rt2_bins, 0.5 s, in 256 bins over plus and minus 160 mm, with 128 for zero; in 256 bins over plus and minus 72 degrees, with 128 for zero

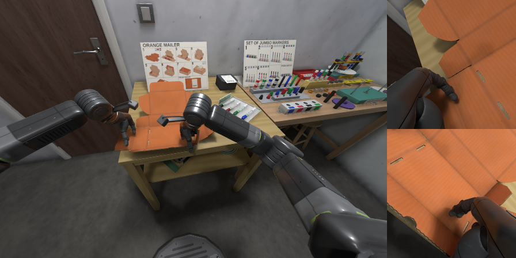R 497 -79 830, -24 -3 -97, 97 10 -24, 85, tips 15 -1 125, 24 95 126, 6 103 125, -10 40 66, -21 39 60. L 592 158 827, -19 -10 -98, -98 3 18, 96, tips 15 36 106, 21 -65 125, 4 -114 124, -16 -130 111, -36 -120 89. Base. Head -12 36. Camera 157 -17 1267, 68 -17 -71, -21 -98 3

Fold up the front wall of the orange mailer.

0 124 128 128 128 128 128 39 128 128 128 128 128 128 128 122 128 128 128 128 128 128 128 111 131 128 128 128 132 0 128 128 128 128 128 128 124 114 124 128 128 128 128 128 128 128 128 128 128 128
